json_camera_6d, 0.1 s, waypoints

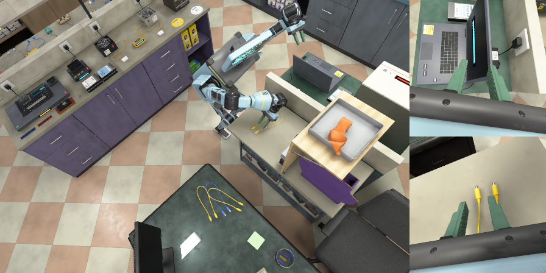R 384 -82 1690, -43 71 55, -56 -69 45, 34. L 636 -628 1661, 45 82 35, -85 52 -12, 34. Base. Camera 1677, -14 -45 -88
{"right": {"position": [0.384, -0.082, 1.690], "rotation": [-0.707, 0.112, -0.698, -0.558, -0.694, 0.454], "gripper": 0.034}, "left": {"position": [0.636, -0.628, 1.661], "rotation": [0.275, 0.244, -0.930, -0.849, 0.515, -0.116], "gripper": 0.034}, "base": [0.000, 0.000, 0.000]}

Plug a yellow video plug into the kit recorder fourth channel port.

{"right": {"position": [0.368, -0.055, 1.710], "rotation": [-0.707, 0.112, -0.698, -0.558, -0.695, 0.454], "gripper": 0.034}, "left": {"position": [0.637, -0.628, 1.661], "rotation": [0.278, 0.244, -0.929, -0.848, 0.517, -0.117], "gripper": 0.034}, "base": [0.000, 0.000, 0.000]}
